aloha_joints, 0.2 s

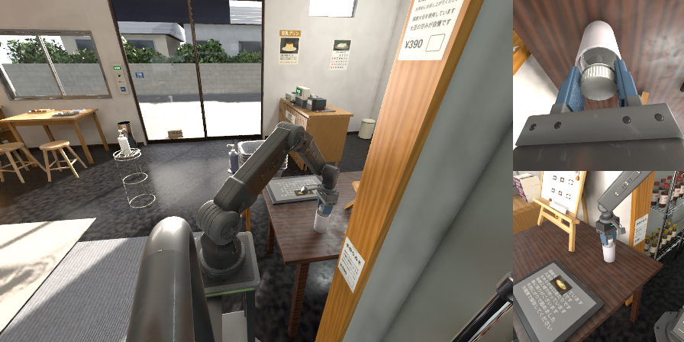R joints -36 54 81 0 45 36, 450 271 124, 0 0 -100, 0 100 0, 41. Camera 34 -410 714, 13 87 -48, 99 -15 0
[-0.634, 0.950, 1.405, 0.000, 0.787, 0.635, 0.43]

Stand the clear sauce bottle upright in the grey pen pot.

[-0.634, 0.952, 1.406, 0.000, 0.785, 0.634, 0.34]
